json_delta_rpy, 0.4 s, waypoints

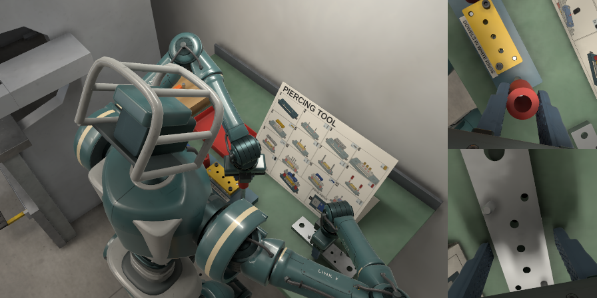R 324 -330 15, 0 0 -100, -99 13 0, 70. L 284 -48 163, 19 17 -97, 69 -73 1, 31. Base. Camera -225 -448 1160, 44 41 -80, 66 -75 -2

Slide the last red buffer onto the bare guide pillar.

{"left": {"position": {"x": -0.1, "y": 0.1, "z": -28.7}, "grip": 0.00}, "base": {"forward": 0.0, "left": 0.2, "turn_left": 0.0}}
